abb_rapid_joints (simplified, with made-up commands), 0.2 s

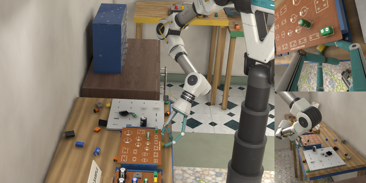R joints 2 56 -76 121 -26 -65 -84, 357 -210 6, 62 -3 -79, -79 5 -62, 42, tips 0 45 164, 18 7 199, -16 8 200. Torso joints 524. Base. Camera 1498 844 1033, -61 -65 -45, -74 67 2
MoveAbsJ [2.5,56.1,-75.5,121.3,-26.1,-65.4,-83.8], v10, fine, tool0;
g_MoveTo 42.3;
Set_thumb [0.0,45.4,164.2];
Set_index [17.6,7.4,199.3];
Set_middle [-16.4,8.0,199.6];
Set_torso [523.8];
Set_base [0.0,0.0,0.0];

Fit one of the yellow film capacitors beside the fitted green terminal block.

MoveAbsJ [1.6,56.9,-75.8,123.0,-27.0,-66.4,-83.5], v40, fine, tool0;
g_MoveTo 26.7;
Set_thumb [0.0,45.5,164.1];
Set_index [4.0,6.0,195.6];
Set_middle [-2.6,6.0,195.7];
Set_base [0.0,-0.2,0.0];
